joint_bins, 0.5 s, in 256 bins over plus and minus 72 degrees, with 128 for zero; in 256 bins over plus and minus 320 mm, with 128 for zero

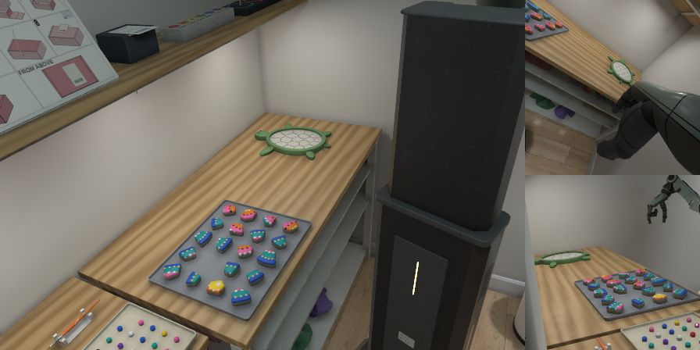R joints -23 8 116 39 -108 -59, 404 279 176, 0 2 -100, -17 98 2, 46, tips 20 11 149, 20 100 150, 8 53 90, -14 48 80. Torso joints 751. Base. Camera -873 -303 893, 54 65 -53, 72 -68 -9

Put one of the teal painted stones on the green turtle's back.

128 128 128 128 128 128 101 128 128 128 128 128 128 128 128 128 128 128 128 128 132 128 136
